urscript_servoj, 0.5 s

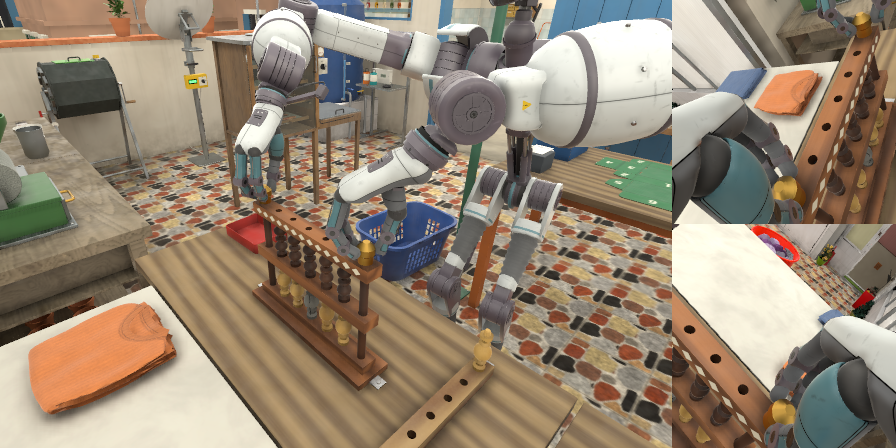R joints 144 53 -119 105 78 -51 45, 788 -228 285, 0 -1 -100, 97 24 -1, 21, tips 23 36 153, 34 78 154, 8 78 154. L joints 136 39 -110 92 103 -44 2, 818 72 287, -1 0 -100, -67 74 1, 22, tips 22 -36 153, 34 -79 154, 9 -79 154. Torso joints 437. Base. Camera 1247 396 623, -65 -59 -49, -67 74 0
servoj([2.5059, 0.9184, -2.0701, 1.8410, 1.3529, -0.8819, 0.7894]) # right
rq_move(209) # right
set_thumb([0.023, 0.036, 0.153]) # right
set_index([0.034, 0.078, 0.154]) # right
set_middle([0.008, 0.078, 0.154]) # right
servoj([2.3679, 0.6744, -1.9274, 1.6089, 1.7971, -0.7764, 0.0426]) # left
rq_move(208) # left
set_thumb([0.022, -0.036, 0.153]) # left
set_index([0.034, -0.079, 0.154]) # left
set_middle([0.009, -0.079, 0.154]) # left
set_torso([0.437])
set_base([0.000, 0.000, 0.0000])

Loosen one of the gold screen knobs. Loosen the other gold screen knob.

servoj([2.3192, 0.9556, -1.8428, 1.6717, 1.8669, -0.8777, -0.2496]) # right
rq_move(241) # right
set_thumb([0.024, 0.065, 0.143]) # right
set_index([0.032, 0.063, 0.149]) # right
set_middle([0.008, 0.063, 0.148]) # right
servoj([2.4248, 0.6357, -1.9756, 1.7433, 1.2878, -0.9529, 1.0416]) # left
rq_move(240) # left
set_thumb([0.023, -0.066, 0.142]) # left
set_index([0.031, -0.067, 0.150]) # left
set_middle([0.008, -0.064, 0.148]) # left
set_base([0.000, 0.000, 0.0001])
